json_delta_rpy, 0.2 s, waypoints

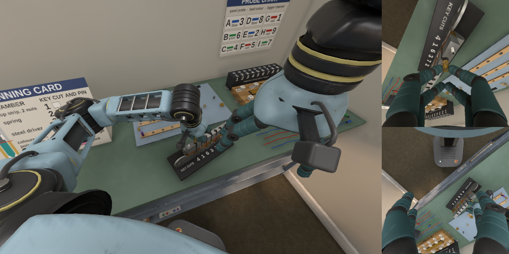R 282 -44 365, 0 0 -100, 0 100 0, 112, tips 19 -66 131, 19 66 131, -19 66 131, -19 -66 131. L 424 110 153, 34 -6 -94, 17 99 0, 7, tips 18 12 130, 19 -11 131, -19 -8 129, -19 6 129. Base. Head 20 50. Camera 125 27 572, 60 22 -77, 34 -94 0

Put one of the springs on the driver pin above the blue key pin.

{"right": {"position": {"x": 0.0, "y": -0.5, "z": 0.0}, "rotation": {"roll": 0.0, "pitch": -0.1, "yaw": 0.0}}, "left": {"position": {"x": 0.3, "y": -0.1, "z": -11.7}, "rotation": {"roll": 0.0, "pitch": 0.3, "yaw": 0.2}, "grip": 0.00, "thumb": {"thumb_x": 0.0, "thumb_y": -4.2, "thumb_z": -1.5}, "index": {"index_x": 0.0, "index_y": 7.7, "index_z": -3.2}, "middle": {"middle_x": 0.0, "middle_y": 1.3, "middle_z": -0.4}, "ring": {"ring_x": 0.0, "ring_y": -1.0, "ring_z": -0.8}}, "base": {"forward": 0.0, "left": 0.3, "turn_left": -0.1}}
